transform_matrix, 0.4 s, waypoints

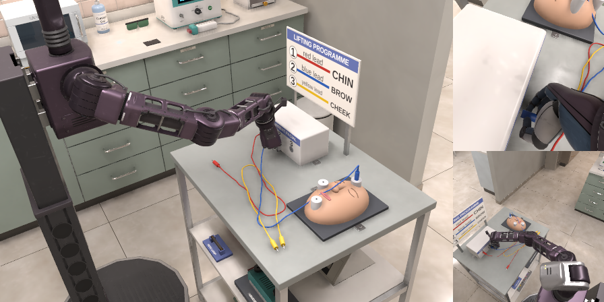R 634 -152 36, 39 55 -74, -14 -76 -63, 2, tips 12 27 90, 16 46 92, 5 38 53, -8 36 47, -18 35 43. Base. Camera -94 -1254 938, 36 74 -57, 87 -48 -8
matrix: 0.912 -0.138 0.385 0.634 -0.346 -0.762 0.548 -0.152 0.218 -0.633 -0.743 0.036; gripper: 0.002; thumb: 0.012 0.027 0.090; index: 0.016 0.046 0.092; middle: 0.005 0.038 0.053; ring: -0.008 0.036 0.047; little: -0.018 0.035 0.043
base: 0.000 0.000 0.000

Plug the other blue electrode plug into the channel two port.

matrix: 0.908 -0.156 0.389 0.638 -0.362 -0.761 0.539 -0.151 0.211 -0.630 -0.748 0.038; gripper: 0.000; thumb: 0.016 0.046 0.080; index: 0.019 0.027 0.079; ring: -0.009 0.035 0.047
